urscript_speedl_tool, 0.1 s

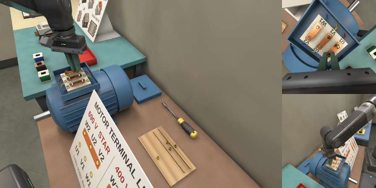R -244 373 524, 0 100 0, -98 0 17, 9. Base. Camera 629, 1 70 71, 100 -1 0

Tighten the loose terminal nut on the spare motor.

speedl(in_tool([0.000, 0.000, 0.000, 0.01, -0.03, 2.05]), a=5)
rq_move(255)
set_base([0.000, 0.000, 0.00])
